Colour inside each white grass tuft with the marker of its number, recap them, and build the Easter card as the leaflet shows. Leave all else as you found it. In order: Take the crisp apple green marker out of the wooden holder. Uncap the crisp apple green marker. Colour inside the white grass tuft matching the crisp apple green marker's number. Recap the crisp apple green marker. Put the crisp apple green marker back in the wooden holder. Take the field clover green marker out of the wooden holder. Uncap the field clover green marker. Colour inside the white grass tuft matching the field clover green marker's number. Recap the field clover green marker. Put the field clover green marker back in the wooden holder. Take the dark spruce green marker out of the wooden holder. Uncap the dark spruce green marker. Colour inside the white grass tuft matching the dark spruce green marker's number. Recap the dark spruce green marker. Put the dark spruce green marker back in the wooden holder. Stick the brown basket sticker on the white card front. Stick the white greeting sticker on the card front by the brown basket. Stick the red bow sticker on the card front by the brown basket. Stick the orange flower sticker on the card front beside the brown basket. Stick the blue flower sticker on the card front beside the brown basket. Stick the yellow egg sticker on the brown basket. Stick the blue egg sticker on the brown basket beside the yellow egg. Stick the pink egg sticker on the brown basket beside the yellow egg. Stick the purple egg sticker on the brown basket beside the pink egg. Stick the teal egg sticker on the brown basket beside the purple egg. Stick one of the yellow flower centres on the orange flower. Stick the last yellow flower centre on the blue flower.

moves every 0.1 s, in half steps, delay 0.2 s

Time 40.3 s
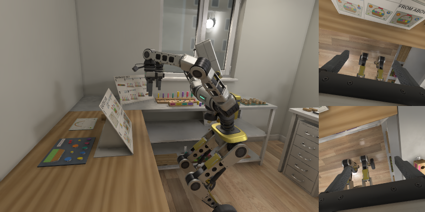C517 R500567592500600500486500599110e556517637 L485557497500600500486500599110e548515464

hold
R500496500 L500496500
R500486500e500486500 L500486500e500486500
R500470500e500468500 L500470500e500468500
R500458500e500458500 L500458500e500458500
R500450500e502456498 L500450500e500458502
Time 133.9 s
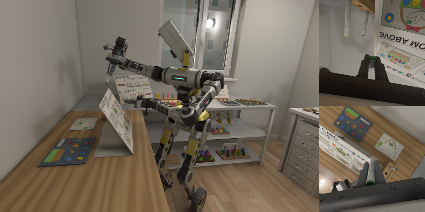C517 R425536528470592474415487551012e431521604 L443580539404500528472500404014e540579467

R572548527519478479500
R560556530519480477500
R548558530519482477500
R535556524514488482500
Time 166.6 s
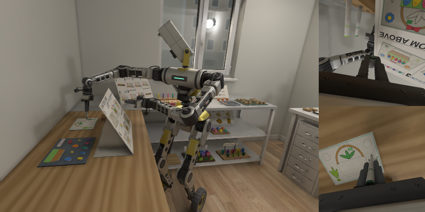C517 R369607556489599499491500600012e428537603 L443580539404500527473500404014e540579467

R532504510
R531504508
R531502508
R531498508
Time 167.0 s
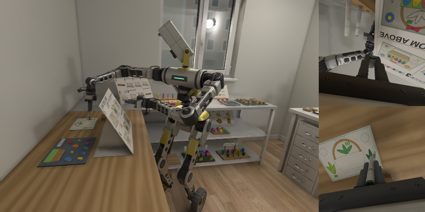C517 R375607558489599499491500600011e430537608 L443580539404500527473500404014e540579467

R523494507
R481490507
R441490508
R450502505
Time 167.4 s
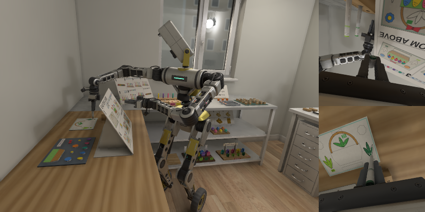C517 R377606559489599499491500600011e431537611 L443580539404500527473500404014e540579467

R484514500e494494487 Le498500500
R509512495
R521504489
R527502490
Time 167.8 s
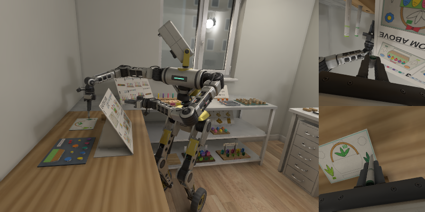C517 R371607559489599499491500600011e429536607 L443580539404500527473500404014e540579467

R531502494
R530498496
R522494497
R481488507
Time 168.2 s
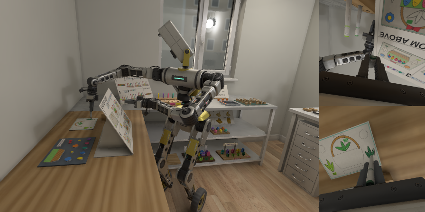C517 R377607558489599499491500600011e431536610 L443580539404500527473500404014e540579467

R444490518
R454502516
R485514506
R510512501
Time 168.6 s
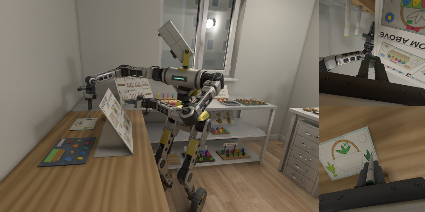C517 R371606560490600499491500600011e430536607 L443580539404500527473500404014e540579467

R524506499
R532502498
R532502496
R529502492
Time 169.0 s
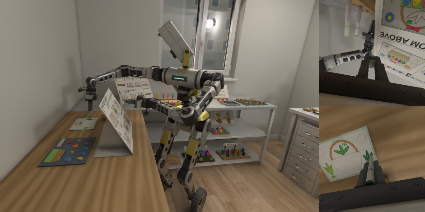C517 R374607560489599499491500600011e431536610 L443580539404500527473500404014e540579467

R529502490
R529498488
R521494487
R490488487
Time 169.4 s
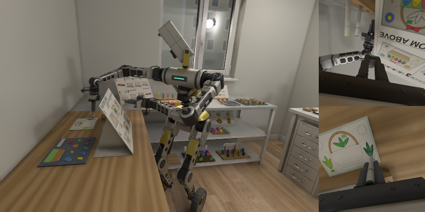C517 R381607558489599499491500600011e432537612 L443580539404500527473500404014e540579467

R464488487
R468494490
R488498498
hold
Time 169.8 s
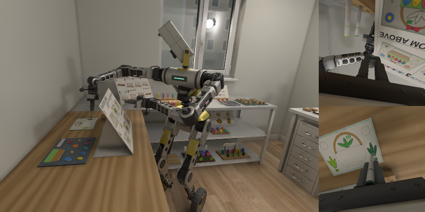C517 R376605556490600499491500600011e430536608 L443580539404500527473500404014e540579467

hold
R500510500
R500518500
R507514505
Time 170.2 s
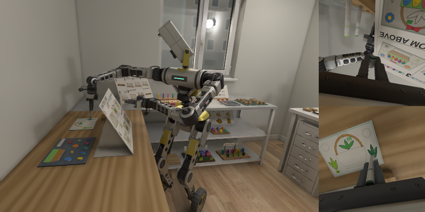C517 R376606556490599499491500600011e430536608 L443580539404500527473500404014e540579467

R513504508
R516502512
R516502512
R518498516
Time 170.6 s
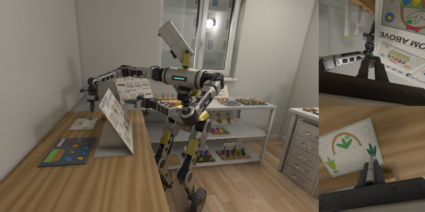C517 R378607557489599499491500600011e431537610 L443580539404500527473500404014e540579467

R516492514
R495476491
R477460465
R479454448
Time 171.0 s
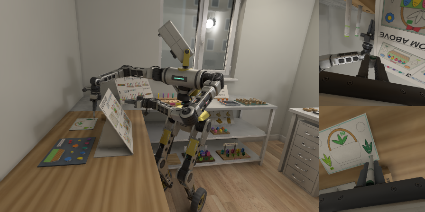C517 R380605559490599499491500600011e432537613 L443580539404500527473500404014e540579467

R493456448e485480460
R500472468
hold
R500502500
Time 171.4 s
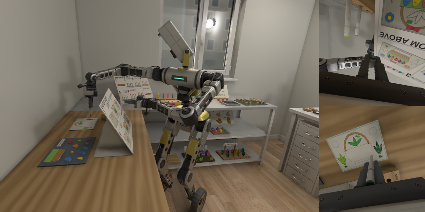C517 R378596549490599499491500600011e429533605 L443580539404500527473500404014e540579467

hold
R500502500
R495506507
R490512515
R483518524
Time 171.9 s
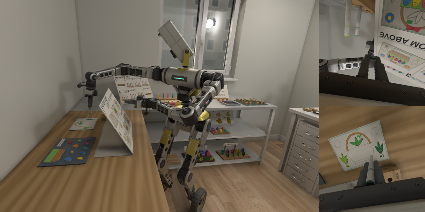C517 R378597549490599499491500600011e429533605 L443580539404500527473500404014e540579467

R478524531
R476526533
R476524533
R479520527
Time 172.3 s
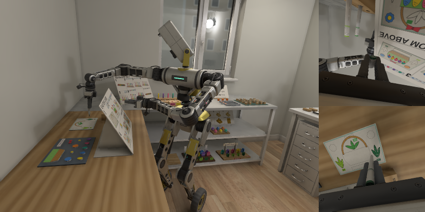C517 R374601555490599499491500600011e429535606 L443580539404500527473500404014e540579467

R486516520
R495518509501500494500
R502518502500500488500
R513514494501500490500
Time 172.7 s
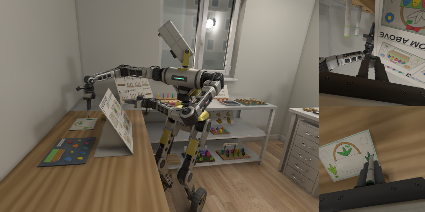C517 R370605560490600499491500600011e429536605 L443580539404500527473500404014e540579467

R521504489
R529504492
R530504496
R528504498
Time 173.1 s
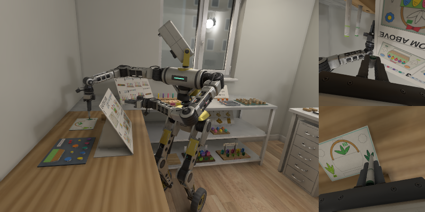C517 R373607559495600500491500600011e429536605 L443580539404500527473500404014e540579467

R528502500
R529500502
R520494501
R483490492
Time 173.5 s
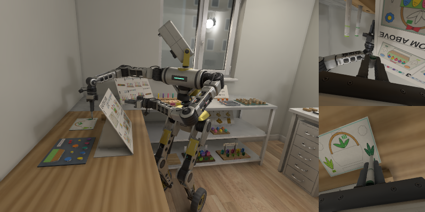C517 R379607558495600499491500600011e431536610 L443580539404500527473500404014e540579467

R448490485
R454502486
R483514494
R510512503
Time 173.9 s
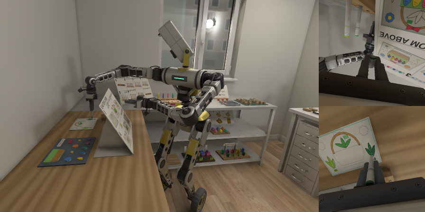C517 R374606556497600500491500600011e428536603 L443580539404500527473500404014e540579467

R525504505
R529504508
R531502508
R531500508
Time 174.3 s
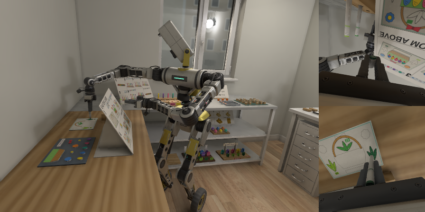C517 R376607557495600499491500600011e429536607 L443580539404500527473500404014e540579467

R525492509
R499476510
R471460512
R468454518
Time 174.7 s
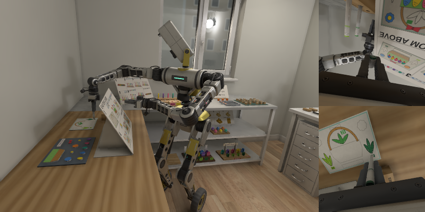C517 R381606558496600500491500600011e431536611 L443580539404500527473500404014e540579467

R479458523
R490474517
R497492506
hold
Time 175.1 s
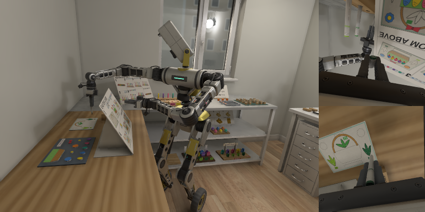C517 R376597562496600499491500600011e431535611 L443580539404500527473500404014e540579467

hold
R503486492500496500500
R506468485500490500500
R510444472500482500500
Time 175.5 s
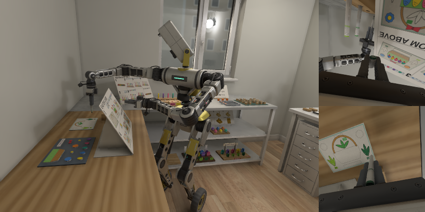C517 R376596562496600499490500600011e431535611 L443580539404500527473500404014e540579467

R517428463500474502500e496482488
R525418456501472506500e499476492
R532416453499470508500
R538418451497470510500
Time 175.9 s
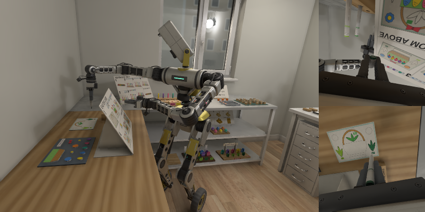C517 R379581555494600499473500596011e431532609 L443580539404500527473500404014e540579467

R542420450498470514500
R546422452496472517500
R552424451496472517500
R556428450496472517500
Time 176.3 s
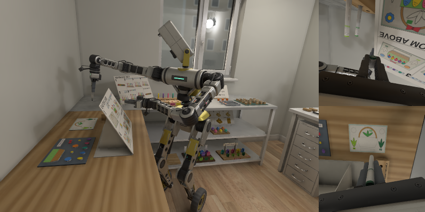C517 R388563544484599494453497588011e431528608 L443580539404500527473500404014e540579467

R558430452496472519500
R563434455494472517500
R569436459494470517500
R576444462496470515500e503470490
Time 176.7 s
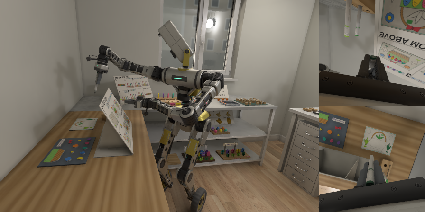C517 R401548534473595487436492576011e430524606 L443580539404500527473500404014e540579467

R582452467497468510500e502470488
R588464476501468506500
R591482488506468501500
R589502502509470495500
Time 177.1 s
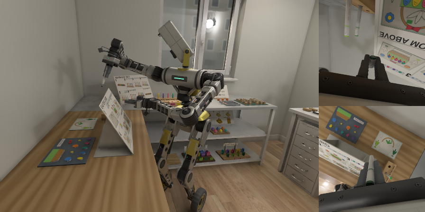C517 R419537527468592478421487559011e431519603 L443580539404500527473500404014e540579467

R585518515515472488500
R572534527518474482500
R561546534521478477500
R549554538521484475500
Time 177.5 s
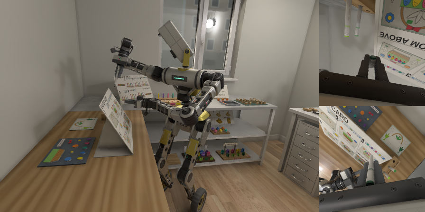C517 R437540529479596481409488540011e430518602 L443580539404500527473500404014e540579467

R539556537521486477500
R528554531516490482500
R519548520511494489500
R510536511
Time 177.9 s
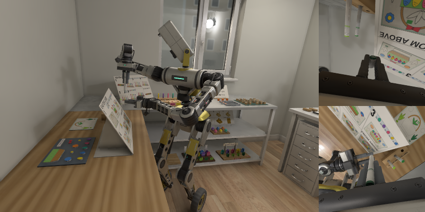C517 R446552537496600494404498529011e430523605 L443580539404500527473500404014e540579467

R503524504502500498500
hold
hold
hold
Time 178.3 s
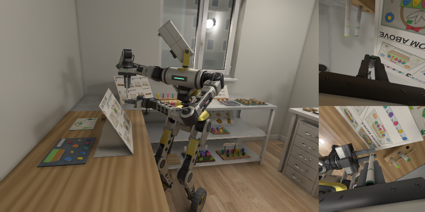C517 R447558538499600497404500528011e431525607 L443580539404500527473500404014e540579467

R500510502
R500520502
R500520502
R500516502
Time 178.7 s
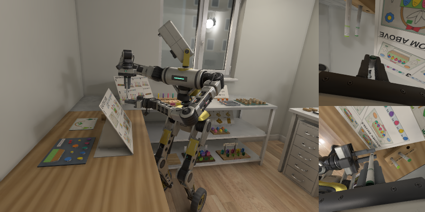C517 R447560538499600496404500528011e431526607 L443580539404500527473500404014e540579467

R501512504
R501510504
R504506499
R503504494
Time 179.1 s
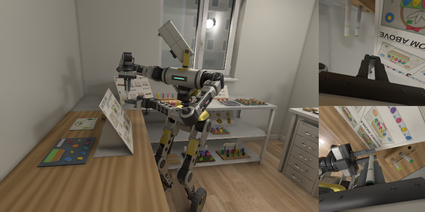C517 R447563539499600496404500528011e431527609 L443580539404500527473500404014e540579467

R499502492
R493502495
R494504503
R497506508
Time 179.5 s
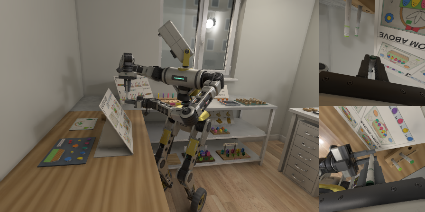C517 R447563538499600497404500528011e431527607 L443580539404500527473500404014e540579467

R503504506
R508502501
R505502495e499492494
R501502492e499490494
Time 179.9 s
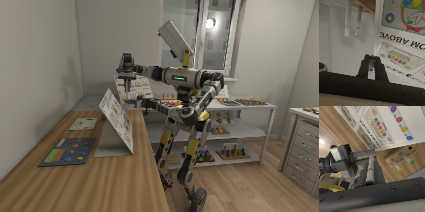C517 R447564539499600496404500528011e431528609 L443580539404500528472500404014e540579467

R495502495
R494502499
R497502506
R501500508
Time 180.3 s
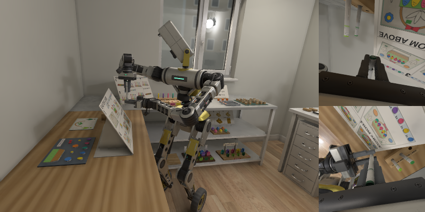C517 R447564538500600497404501528011e431527608 L443580539404500527473500404014e540579467

R506500501
R508500497
R503502496
R498504498
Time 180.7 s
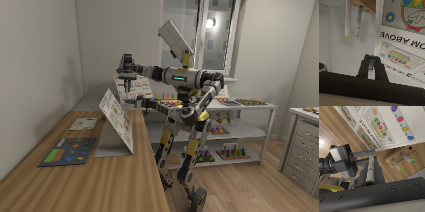C517 R447564539499600496404500528011e431527609 L443580539404500528472500404014e540579467

R498508500
R498512500
R500514500
R500516500
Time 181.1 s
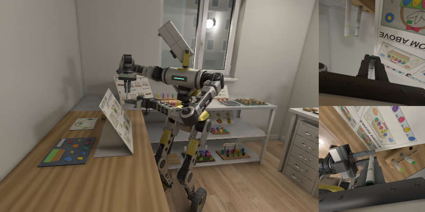C517 R447566539499600496404500528011e431527609 L443580539404500527473500404014e540579467

R500514500
hold
R500502500
R502494502
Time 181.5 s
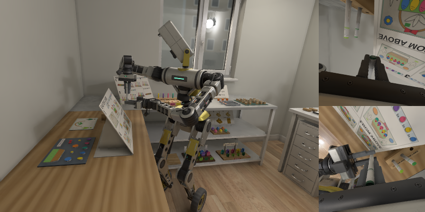C517 R447567538499600496404500528011e431528609 L443581539404501527473501404014e541580467

R502492500
R500494500
R500498498
R500502500
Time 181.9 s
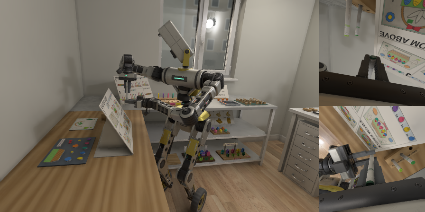C517 R447565539499600496404500528011e431527609 L443579539404499527473501404014e540579467

hold
hold
hold
L500502500498500500520
hold
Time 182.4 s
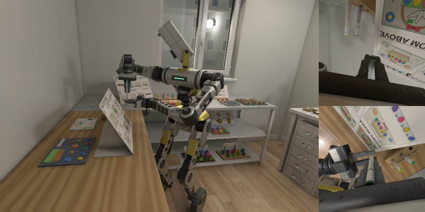C517 R447565539499600496404500528011e431527609 L443580539404500527473501404014e540579467

hold
hold
R500496500
R500488500
R498472500
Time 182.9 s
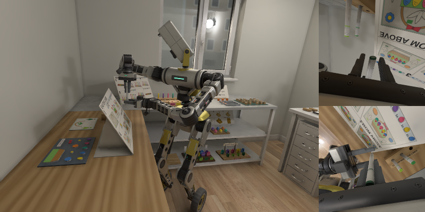C517 R447565539499600496404500528011e431527609 L443580539404500527473500404034e540579467

R496456503500502502500
R485458512499506504500
R471478526495512507500
R451506539493520509500
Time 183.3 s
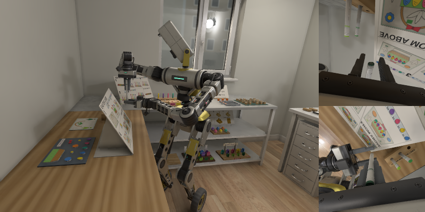C517 R446558539498600496404499529011e431526608 L443580539404500527473500404034e540579467

R434534547495526509500
R419546547499530506500
R411542542500532502500
R406538539501532496500
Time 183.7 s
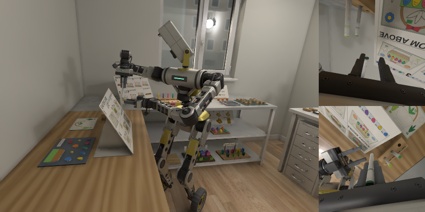C517 R434561548492599493410496544011e437534620 L443580539404500527473500404034e540579467

R406540535503532492500
R414548534503534492500
R426556532501536494500
R442564532501534496500
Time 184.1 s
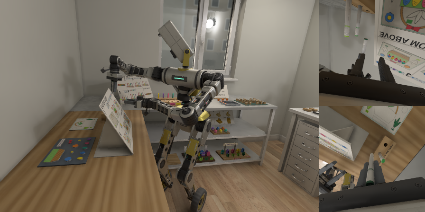C517 R415570556495600496423498564011e439537624 L443580539404500527473500404034e540579467

R459568528500528498500
R478558519500518500500
R489540510500510500500
R496522503
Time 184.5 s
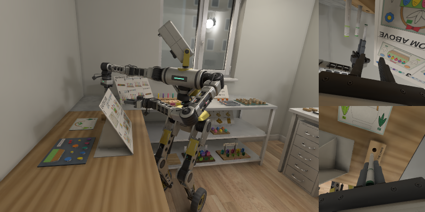C517 R404584563498600498440500580011e441538626 L443580539404500527473500404034e540579467

hold
hold
hold
hold
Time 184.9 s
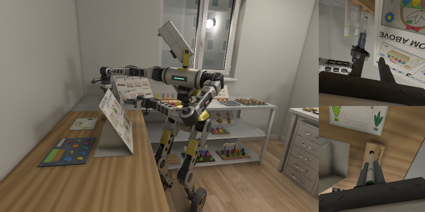C517 R403588563498600498442500581011e441538626 L443580539404500527473500404034e540579467

R500508500
R500516500
R500526500
R500532500
R500536500
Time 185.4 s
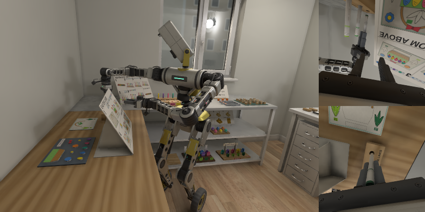C517 R403591563498600498442500581011e441539626 L443580539404500527473500404034e540579467

R500540500
R500542500
R500540500
R500528500
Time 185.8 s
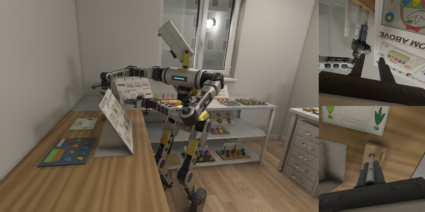C517 R403600563498600498442500581011e441539626 L443580539404500527473500404034e540579467

R500516500
R500506500
R500502500
hold
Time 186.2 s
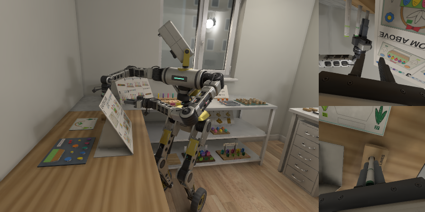C517 R403604563498600498442500581011e441539626 L443580539404500527473500404034e540579467

hold
R500500500500500500521 L506498485496502501500
R500498500 L514494468490506503504
R500492500 L525488442483510506500
R500480500 L532482425475514507518
